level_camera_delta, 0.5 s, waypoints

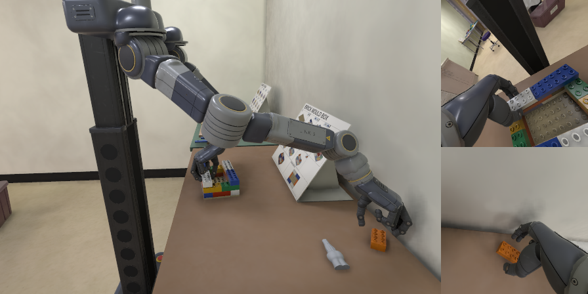R 395 418 562, 0 100 0, 87 0 -49, 58, tips 15 10 124, 24 83 125, 7 84 125, -10 40 66, -22 39 59. L -66 399 846, -1 100 0, 99 1 15, 26, tips 15 -25 124, 23 -66 125, 7 -67 125, -10 -43 56, -22 -42 51. Base. Camera 465, -1 32 95, 100 3 0

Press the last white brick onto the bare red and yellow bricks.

R502528491500502500467t500517500i500485500m500485500r500500500l501500499 L500491500501500499508t500505500i500495500m500495500r500500500l501501500 B500500500
